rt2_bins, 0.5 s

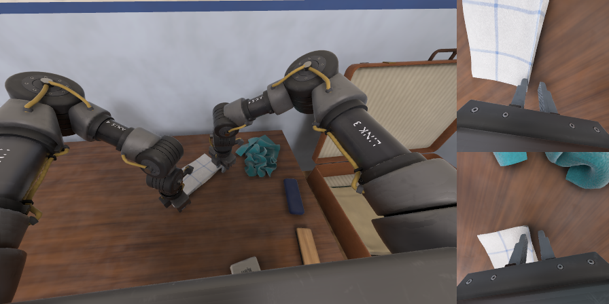R 530 -15 147, 8 7 -99, -75 -66 -11, 23. L 379 153 147, 7 7 -100, -75 -66 -10, 23. Base. Head -6 49. Camera 128 -8 712, 66 -7 -75, -10 -100 0

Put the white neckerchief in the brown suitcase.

0 121 122 157 118 139 120 181 127 127 157 119 140 119 180 128 128 128 128 128
